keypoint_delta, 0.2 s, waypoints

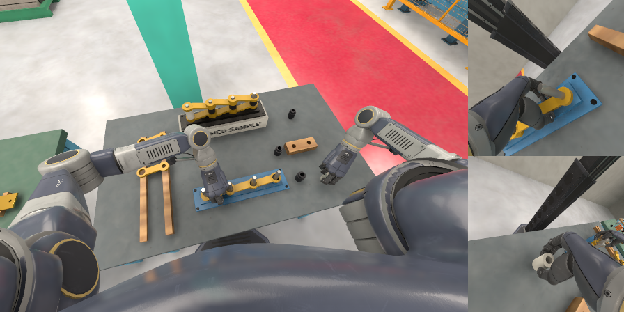R 356 608 234, 0 100 0, -59 0 -81, 24, tips 15 26 124, 24 65 126, 6 66 125, -10 42 56, -22 41 51. L -61 622 177, 16 99 4, -24 1 97, 28, tips 14 -25 124, 24 -68 125, 7 -68 126, -10 -43 56, -22 -42 51. Base. Head -9 62. Camera 660, 0 88 47, 100 0 0

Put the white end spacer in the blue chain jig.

R495457500492501488509500512t501512497i499492498m500496498r500499500l500500500 L500496500496501515503500486t500507500i500491500m499492499r500502504l500501503 B500500500
